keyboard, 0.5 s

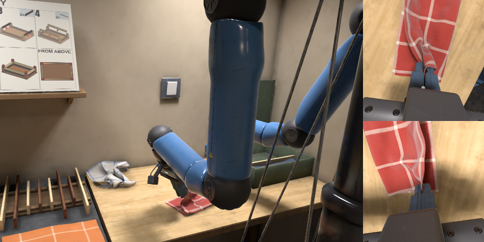R 165 509 1086, 4 97 -24, -66 21 73, 2. L 28 490 915, 33 91 24, 67 -5 -74, 6. Base. Camera 549, 1 26 97, 100 -5 0

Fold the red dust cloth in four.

R> a3 f13 w4 l2 x2 L> a20 f23 w17 k7 e3 l7 x5
